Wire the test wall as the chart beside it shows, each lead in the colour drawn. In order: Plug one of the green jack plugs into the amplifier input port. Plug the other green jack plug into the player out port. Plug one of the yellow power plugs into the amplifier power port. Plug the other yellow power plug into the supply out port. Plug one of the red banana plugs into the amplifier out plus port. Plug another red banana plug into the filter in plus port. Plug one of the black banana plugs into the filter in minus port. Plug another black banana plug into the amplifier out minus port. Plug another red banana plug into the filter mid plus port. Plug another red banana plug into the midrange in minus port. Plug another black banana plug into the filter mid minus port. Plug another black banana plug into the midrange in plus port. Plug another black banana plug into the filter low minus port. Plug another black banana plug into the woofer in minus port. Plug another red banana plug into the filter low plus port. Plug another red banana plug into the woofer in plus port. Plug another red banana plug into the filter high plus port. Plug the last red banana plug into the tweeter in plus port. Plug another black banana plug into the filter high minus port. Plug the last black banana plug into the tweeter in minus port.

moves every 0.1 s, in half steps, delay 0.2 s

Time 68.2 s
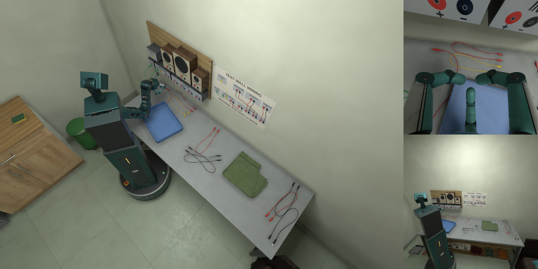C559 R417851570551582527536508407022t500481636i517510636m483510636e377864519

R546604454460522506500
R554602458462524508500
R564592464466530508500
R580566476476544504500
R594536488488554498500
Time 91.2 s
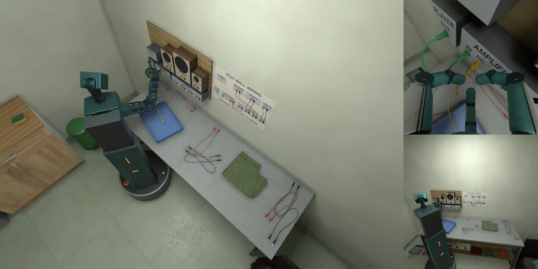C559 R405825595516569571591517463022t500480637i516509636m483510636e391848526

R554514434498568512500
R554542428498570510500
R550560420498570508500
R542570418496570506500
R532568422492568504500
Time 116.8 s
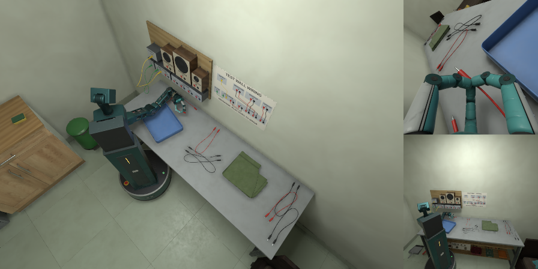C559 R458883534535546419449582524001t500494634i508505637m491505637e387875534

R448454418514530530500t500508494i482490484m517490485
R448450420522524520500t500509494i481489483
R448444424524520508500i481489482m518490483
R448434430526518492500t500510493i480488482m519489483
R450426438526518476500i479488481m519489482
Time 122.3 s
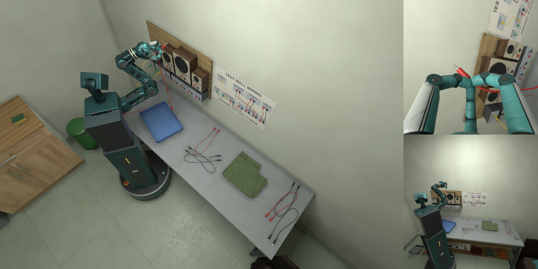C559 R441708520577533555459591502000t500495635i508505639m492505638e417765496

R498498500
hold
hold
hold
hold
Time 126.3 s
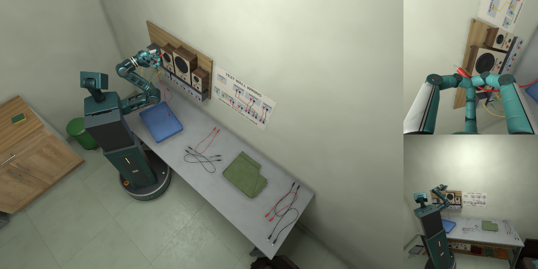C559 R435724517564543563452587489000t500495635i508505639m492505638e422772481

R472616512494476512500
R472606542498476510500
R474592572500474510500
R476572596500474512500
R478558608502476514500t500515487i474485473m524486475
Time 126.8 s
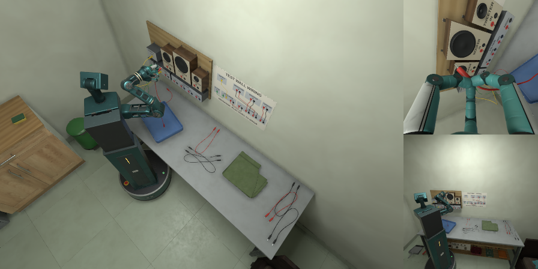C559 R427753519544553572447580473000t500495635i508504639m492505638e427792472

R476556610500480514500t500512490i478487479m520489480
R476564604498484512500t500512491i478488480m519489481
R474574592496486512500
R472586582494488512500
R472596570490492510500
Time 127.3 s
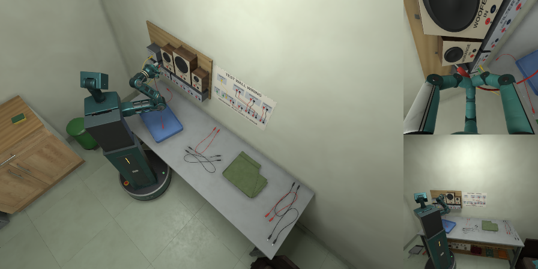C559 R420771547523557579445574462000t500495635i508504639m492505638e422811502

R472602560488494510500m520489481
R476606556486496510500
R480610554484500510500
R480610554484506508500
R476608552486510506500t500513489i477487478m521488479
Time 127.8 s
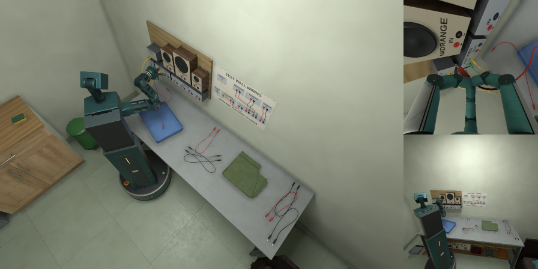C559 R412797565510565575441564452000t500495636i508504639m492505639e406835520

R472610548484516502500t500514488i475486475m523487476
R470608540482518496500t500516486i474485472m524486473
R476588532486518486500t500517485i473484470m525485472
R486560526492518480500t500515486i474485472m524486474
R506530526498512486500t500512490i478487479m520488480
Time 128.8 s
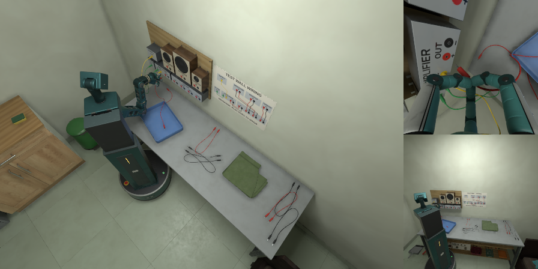C559 R408834584527577559434559453000t500495636i508504639m492505639e370863525

hold
hold
R504496490500508500500
R508492478502516502500
R512492468502524504500
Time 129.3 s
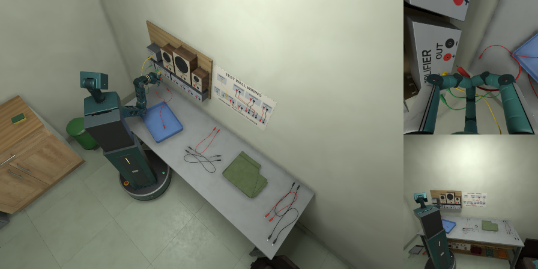C559 R408834585527576559434559453000t500495636i508504639m492505639e370864525

R518494458498530504500
R524502448496538500500
R528512438492546498500t500513489i477487478m521488479
R524530426488552496500t500514488i475486475m523487476
R520546414486556494500t500516486i474485472m524486473
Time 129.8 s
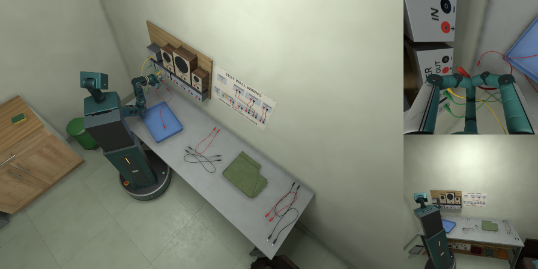C559 R413833575538577551424558470000t500495636i508504639m492505639e369863526

R518560406486556490500t500517485i473484470m525485472
R516566402486554488500
R516566398486548490500
R520562396488544492500
R528558394492542498500
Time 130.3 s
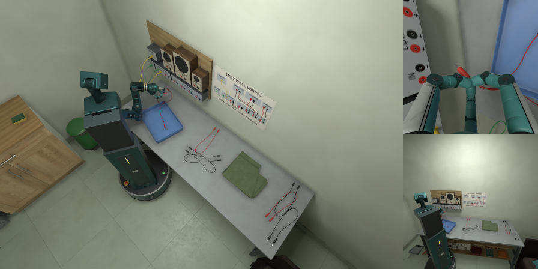C559 R419846551560577519421561502000t500495636i508504639m492505639e359873517

R532554394494540504500
R534552392496538508500
R534550392498536508500
R532548392500536508500
R532546392500534508500
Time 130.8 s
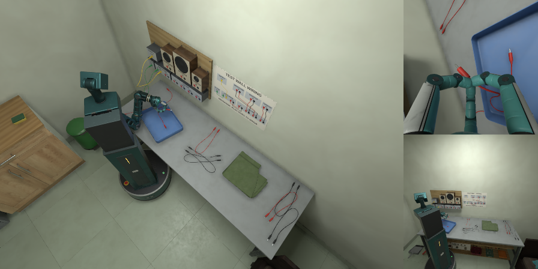C559 R426861523562578490426562527000t500495636i508504639m492505639e356880500

R532546392500534508500
R532546392498534508500
R530548392498532506500
R528548394498532506500
R524552400498532506500
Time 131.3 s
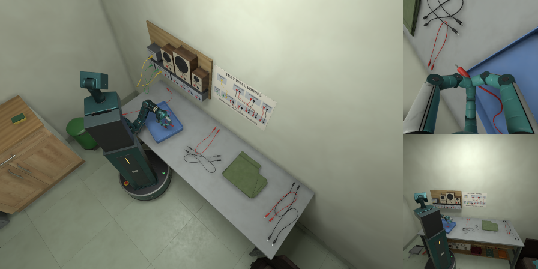C559 R434874493550582473434556550000t500495636i508504639m492505639e357883489

R520554410498530506500
R516558426498524506500
R512560446498518504500
R506560468498510502500
R502558486498504500500
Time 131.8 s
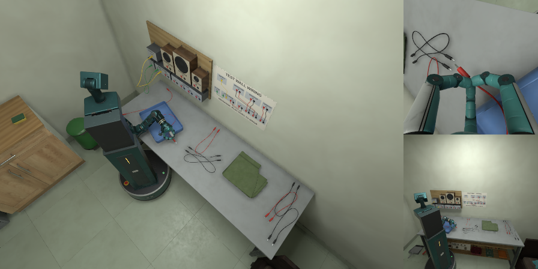C559 R440888467535585460446553566000t500495636i508504639m492505639e358883482

R500550498t500515486i474485472m524486474
R500538502t500512490i478487479m520488480
R500522502
hold
hold
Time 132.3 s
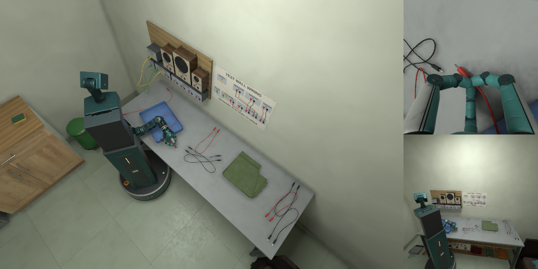C559 R441902463532585458449553567000t500495636i508504639m492505639e354884480

hold
hold
R500498500i479488480m519489481
R500498500500502502500t500506493i485491485m513492486
R500498500t500495499i498499494m502499494
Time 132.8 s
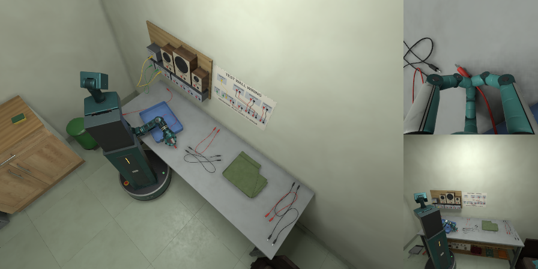C559 R441903463533585458449553567000t500495636i508504639m492505639e353884480

R500498502t500488500i508504497m493504497
R498496502t500487502i509505499m491505499
R498494502t500491502i510506501m491505501
R496488506i505503501m496502501
R492480510i501501500
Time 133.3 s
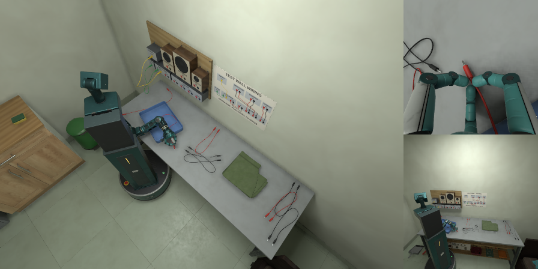C559 R441902463532585457449553568013t500484636i512507636m487507635e354884480

R488472514
R486464518
R486460520
R488464518
R492478512
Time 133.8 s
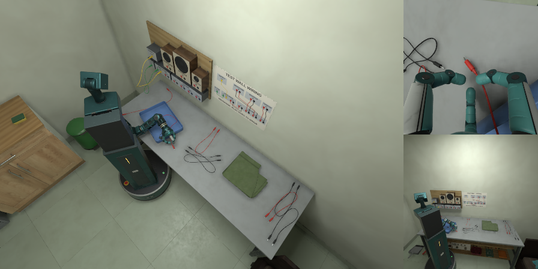C559 R438896466532585457449553568022t500481636i517510636m483510636e355884481

hold
R500498500
hold
hold
R500500500500504500500
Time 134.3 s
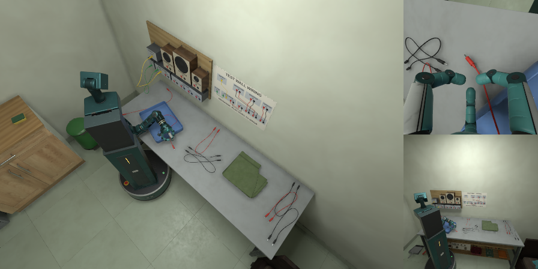C559 R437891469532585457449553568022t500481636i517510636m483510636e356884482

R500502498500510500500
R502512492500516500500
R506524486500520500500
R510532480500520500500
R510536478500520500500
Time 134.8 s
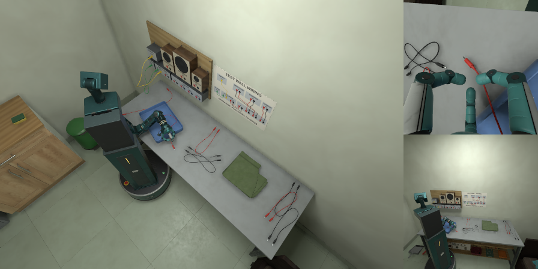C559 R437893468528585455455553572022t500481636i517510636m483510636e358883483

R508536478500514500500
R508534482
R506528484
R504522488
R504514492
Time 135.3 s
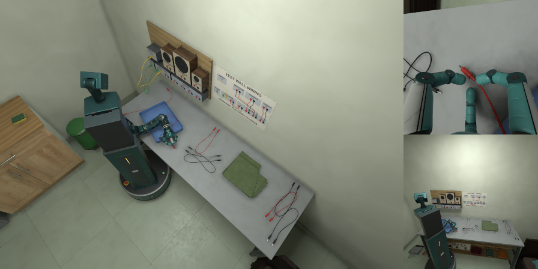C559 R439902462522585452464553577022t500481636i517510636m483510636e361883483

R502508494
hold
R500502500
hold
hold
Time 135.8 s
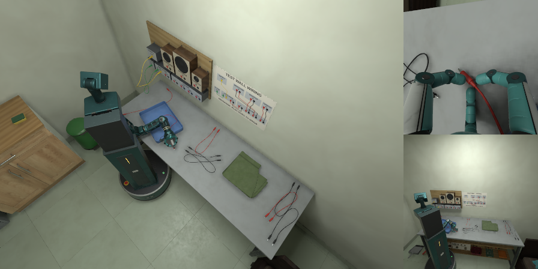C559 R440905461522585452464553577022t500481636i517510636m483510636e360883482

hold
Rt500505500i496498500m504498500
R500502500
Rt500505500i496498500m504498500
R498502500t500504500i496497500m504498500
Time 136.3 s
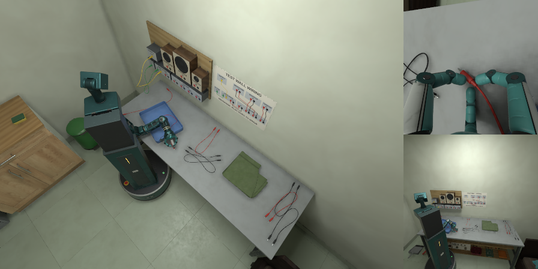C559 R440905461522585452464553577018t500483636i515509637m485509636e360883482

R498502502t500504500i496497500m504498500
R500502502t500499500i495497500m504498500
R500504500i500500499m502499500
Rt500503498i495497495m504498496
Ri496498496
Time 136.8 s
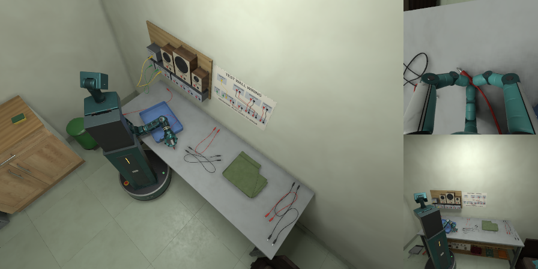C559 R440905461522585452464553577009t500487636i511506638m489506637e360883482

Rm503498497
Rm504497497
Ri495497497
R500498500t500502500i494496496m506496496
R500482500
R500460500t500502500i493496495m507496494
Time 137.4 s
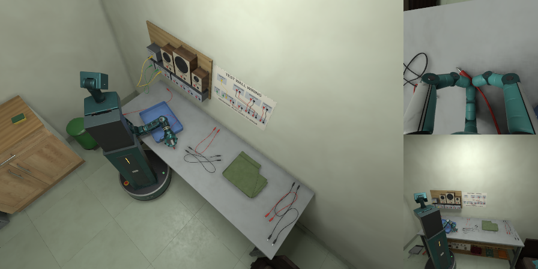C559 R440906461522585452464553577006t500490634i511506636m490506636e360883482

R498434506500498500500t500502499i492495494m508495493
R496416518500492498500t500503499
R488416550500478496500t500503498i491495493m509495492
R480424582498464494500i490494492m510494491
R472434602500458494500t500506497i489494492m511494492
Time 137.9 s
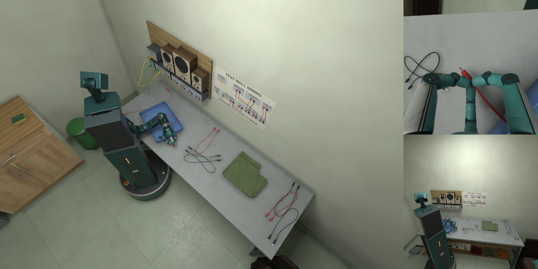C559 R439893463524585453462553576005t500491634i510506636m490506636e363882484

R470440608502458492500i488493491m511493491
R470444608504460492500t500506496m512493490
R472444608506462492500t500505497i487492490m513493490
R472444608506462492500i486492489m514492489
R472444610506464492500t500506497
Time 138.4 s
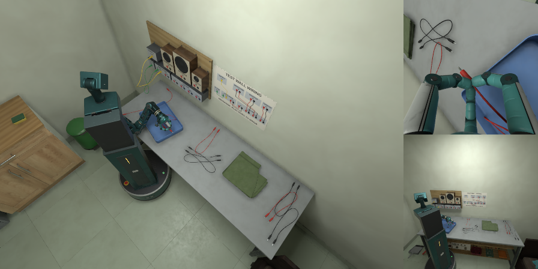C559 R433875488545583466442556559002t500494633i509505636m491505636e359882489

R468446610502462492500t500507496i485491487m515491487
R466446610498460490500
R466446608498458490500t500508495i483490486m516491486
R466444606498460490500i483490485m517490485
R468436604502462492500t500509494i482490484m518490484
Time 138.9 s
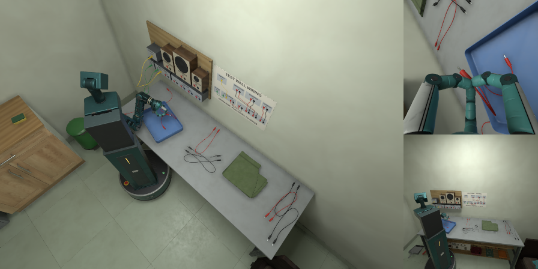C559 R425860518560579485429560537001t500494633i509505637m491505637e358880502

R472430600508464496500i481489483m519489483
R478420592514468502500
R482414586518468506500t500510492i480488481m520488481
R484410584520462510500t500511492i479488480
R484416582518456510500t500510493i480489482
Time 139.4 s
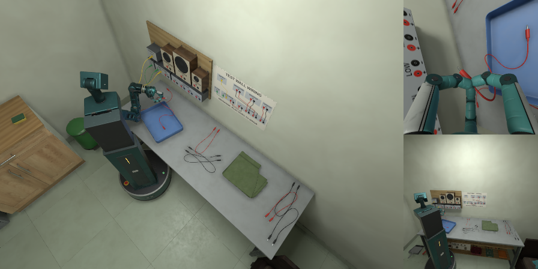C559 R417842545565576510424563515001t500495633i509505637m491505637e358871520

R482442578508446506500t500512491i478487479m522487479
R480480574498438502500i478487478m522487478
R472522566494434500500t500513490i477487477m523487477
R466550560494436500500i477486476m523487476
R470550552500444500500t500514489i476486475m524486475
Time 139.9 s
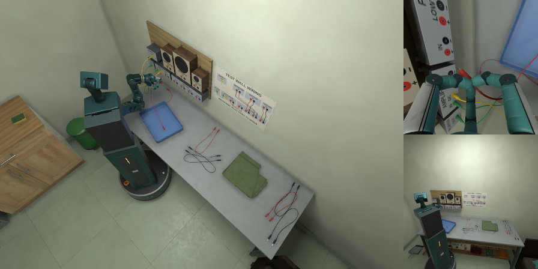C559 R412825568548577541419557486000t500495634i509505638m491505637e367856535

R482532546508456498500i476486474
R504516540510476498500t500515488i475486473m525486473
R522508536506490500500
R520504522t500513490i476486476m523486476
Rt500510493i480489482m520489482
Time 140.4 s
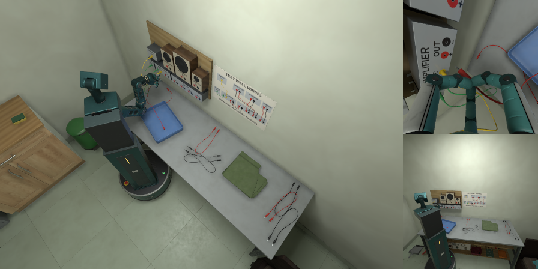C559 R406834582528576558434560454000t500495634i509505638m491505638e370864525

Rm519489482
R500500498
R502500500
R508502508
R512504516
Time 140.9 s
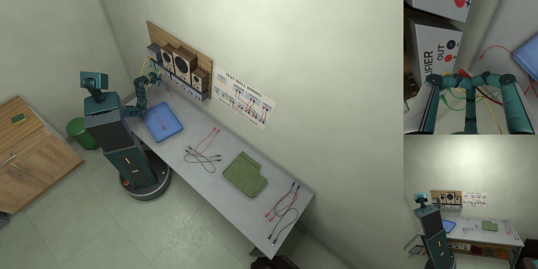C559 R409834585527576559435560453000t500495634i509505638m491505638e371863525

R514504518
R512504516
R512502514
R512500514
R512500512
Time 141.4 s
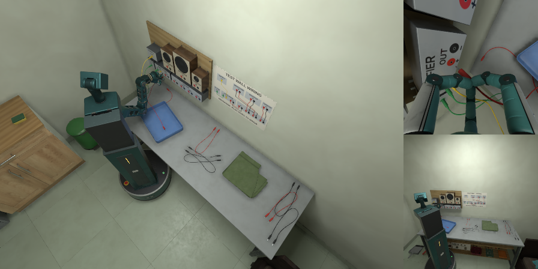C559 R412835588527576559435560453000t500495634i509505638m491505638e371863525

R510498510
R508500508
R506500508
hold
Rt500511492i479488480m521488480
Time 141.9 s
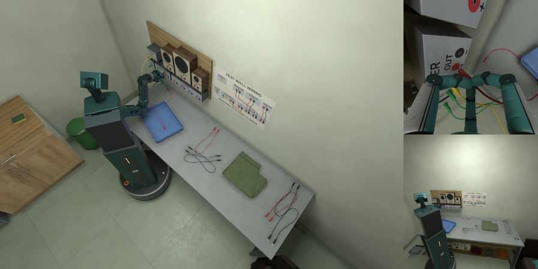C559 R414835591527576559435560453000t500495634i508505638m491505638e373862526

Rt500513490i478487477m522487477
Rt500514488i476486474m524486474
R502500502t500515488i475485473m525486473
R506500506
R512500512
R516500516
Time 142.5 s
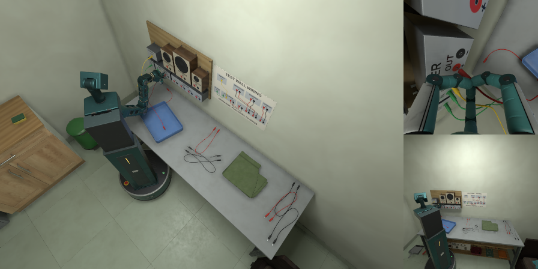C559 R415835592527576559435560454000t500495634i509505638m491505638e373862526

R516500516
R516500516
R516502518
R514504514
hold
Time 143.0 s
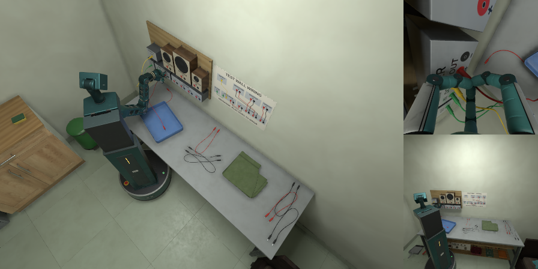C559 R417834594527576559435560453000t500495634i509505638m491505638e374860527

hold
R506502506
R502502502
R498502498
R496502496
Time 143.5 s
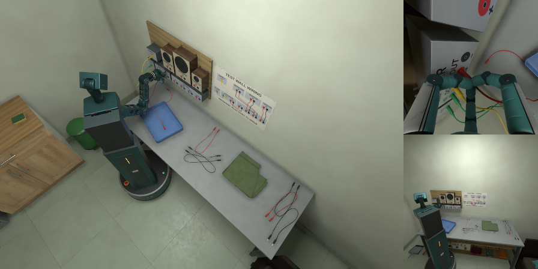C559 R417834594527576559435560454000t500495634i509505638m491505638e374860527

Rt500513489i476486475m524486475
Rt500514488i475486474
Rt500515488i475485473m525485473
hold
R496500498498500500500
Rt500508493i481489481m519489481
R498498498t500496499i496497492m505497492
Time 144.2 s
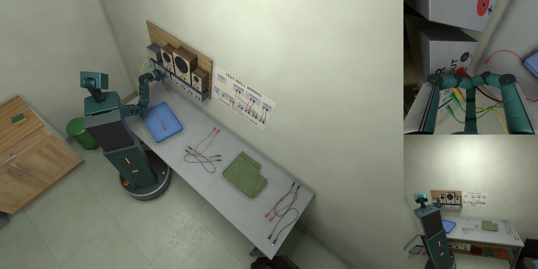C559 R417835594527576559435560454000t500495634i509505638m491505638e373861527

R498496498t500487503i506504498m494504498
R496492494t500487503i509505498m492505498
R492482486i509505500m491505500
R490472478i505503501m495503501
R486454464502502502500i501501501m499501501
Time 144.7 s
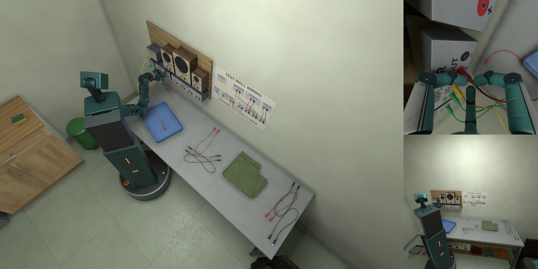C559 R416834593527576559435559453016t500483636i514508636m486508636e374860527

R484438452506508504500
R492442458520524512500
R504458472534540522500
R514472482542546524500
R520478486544546524500
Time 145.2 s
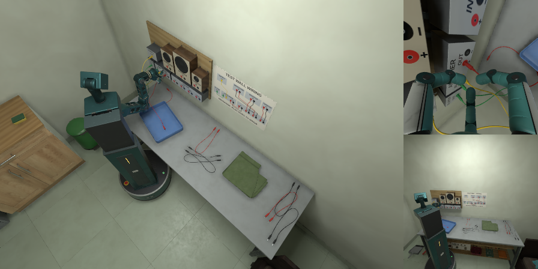C559 R414821584530571563426559468022t500481637i517510637m483510637e377855531

R522482484546546522500
R522482482548546520500
R520484478548544518500
R520486476550542518500
R516490472552542518500
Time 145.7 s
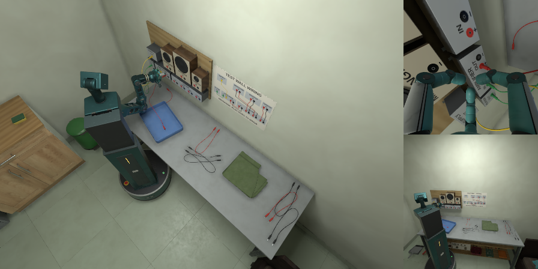C559 R419815579546550574413543525022t500481637i517510637m483510637e372858531

R514494470552540518500
R512496468554538516500
R510500466556536516500
R508504466556536516500
R506506464556534518500
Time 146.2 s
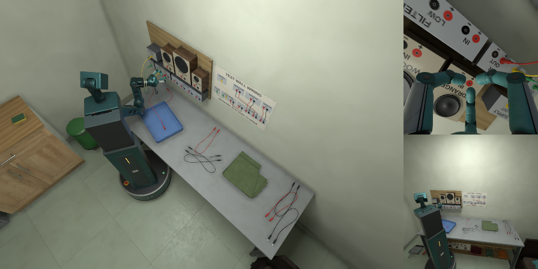C559 R424812571567523571426506568022t500481637i517510637m483510637e366863528

R504510462558534516500
R500512462560532514500
R498516460560532510500
R498518458560532510500
R496520460560528508500
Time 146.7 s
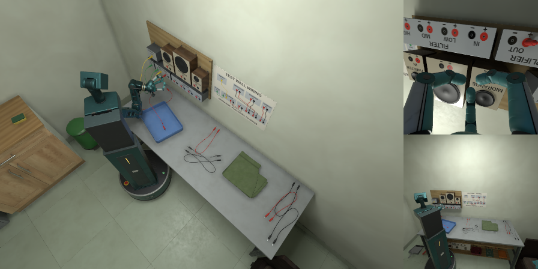C559 R426814561585499553452457576022t500481637i517510637m483510637e361868524

R494522460560526506500
R492526458560526504500
R490528458558526502500
R488532460556524502500
R488534462552520502500
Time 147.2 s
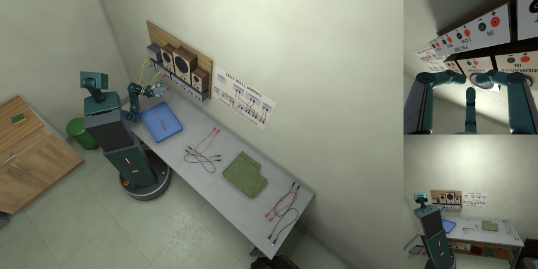C559 R424819549595483525472418550022t500481637i517510637m483510637e355874517

R492522476534512500500
R498508490
hold
hold
R494520486524508502500
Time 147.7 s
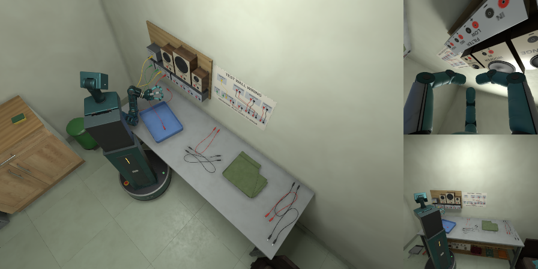C559 R422825542597478507477406527022t500481637i517510637m483510637e352877510

R486542468548518504500
R482554458556522506500
R480558458554522506500
R478566456554524508500
R478570456554526510500
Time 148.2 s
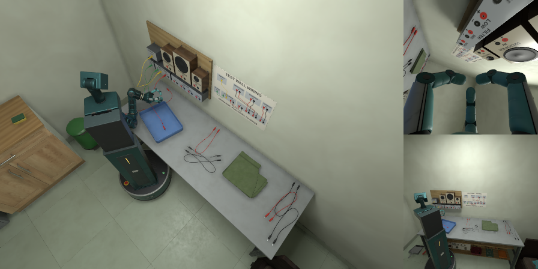C559 R420834535598482488481402498022t500481637i517510637m484510637e350880505

R478572456554530512500
R480572456554532514500
R484572462554534514500
R488568468556536516500
R490562478556538516500
